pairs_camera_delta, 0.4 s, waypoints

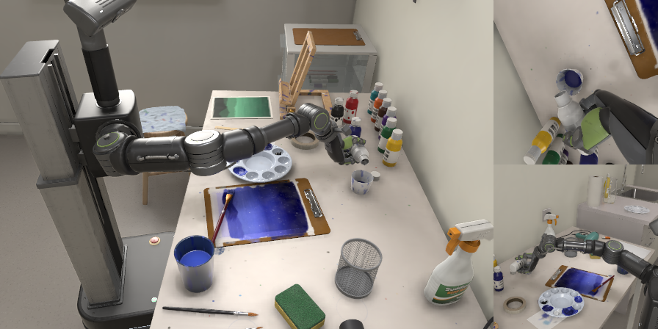R 331 -41 1116, 90 -10 43, -14 86 49, 36, tips 16 23 113, 25 77 114, 7 75 114, -11 74 111, -28 72 99. Camera 1488, 0 -79 -61

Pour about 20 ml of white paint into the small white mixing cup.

position x=+0 y=+2 z=-1 rotation rx=+8.4 ry=-0.5 rz=+0.0 grip=-15 thumb thumb_x=+2 thumb_y=+19 thumb_z=-5 index index_x=+0 index_y=-7 index_z=+0 middle middle_x=+0 middle_y=-5 middle_z=-1 ring ring_x=+0 ring_y=-3 ring_z=+0 little little_x=+0 little_y=+0 little_z=+0
